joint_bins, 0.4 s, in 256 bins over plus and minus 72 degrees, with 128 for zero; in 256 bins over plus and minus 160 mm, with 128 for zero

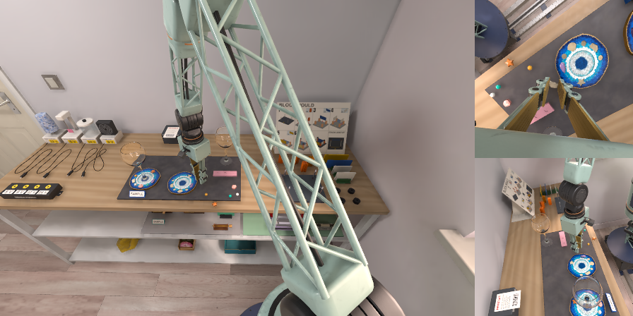R joints -3 43 115 0 21 72, 723 31 59, 1 0 -100, 94 35 1, 24. Torso joints 147. Base. Camera 54 171 784, 66 -34 -67, -46 -89 0

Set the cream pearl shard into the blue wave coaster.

124 127 126 128 131 77 32 128 128 128 128
